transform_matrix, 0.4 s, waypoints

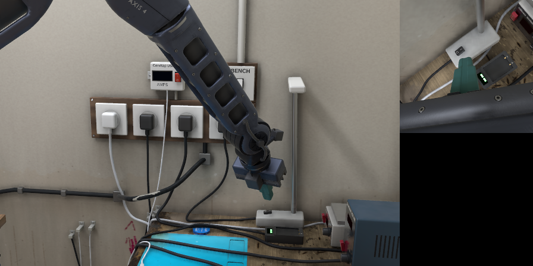R 919 354 860, 32 48 -82, 84 -55 0, 0. Camera 737 -667 1263, 1 97 -24, 100 -1 1
matrix: 0.449 0.836 0.315 0.919 0.686 -0.548 0.478 0.354 0.573 0.002 -0.820 0.860; gripper: 0.000

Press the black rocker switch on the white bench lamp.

matrix: 0.448 0.836 0.316 0.926 0.685 -0.548 0.479 0.369 0.574 0.002 -0.819 0.852
